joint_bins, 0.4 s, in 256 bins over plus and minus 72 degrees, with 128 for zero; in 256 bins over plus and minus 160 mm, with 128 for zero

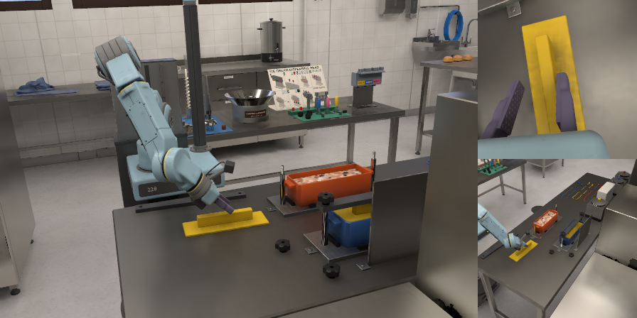R joints 23 49 29 105 30 42 46, 580 107 55, 6 70 -72, 100 -8 0, 42. Torso joints 532. Base. Camera 1532 -162 533, -90 29 -33, 32 95 -4

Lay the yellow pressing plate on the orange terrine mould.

129 133 129 129 130 124 124 10 128 128 128 128
